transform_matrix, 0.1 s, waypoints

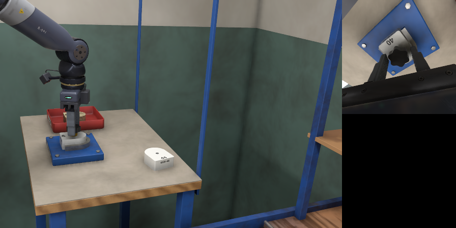R 465 101 875, 0 -1 -100, 52 85 -1, 49. Camera 106 -911 1296, 53 78 -33, 84 -55 7
matrix: -0.854 0.521 0.001 0.465 0.521 0.854 -0.009 0.101 -0.005 -0.007 -1.000 0.875; gripper: 0.049

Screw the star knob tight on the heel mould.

matrix: -0.999 0.042 0.004 0.466 0.042 0.999 -0.007 0.101 -0.005 -0.007 -1.000 0.876
